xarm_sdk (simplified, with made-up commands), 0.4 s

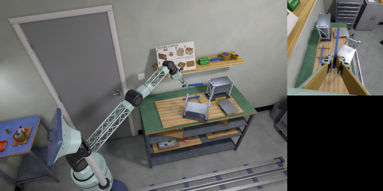R -1211 85 422, -47 33 -82, 63 77 -5, 11. Base. Camera 71 910 1678, -47 -56 -68, -72 69 -8
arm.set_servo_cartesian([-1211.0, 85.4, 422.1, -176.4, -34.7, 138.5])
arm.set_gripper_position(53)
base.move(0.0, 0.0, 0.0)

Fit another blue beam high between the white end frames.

arm.set_servo_cartesian([-1177.9, 137.5, 387.9, -182.0, -32.4, 134.6])
arm.set_gripper_position(1)
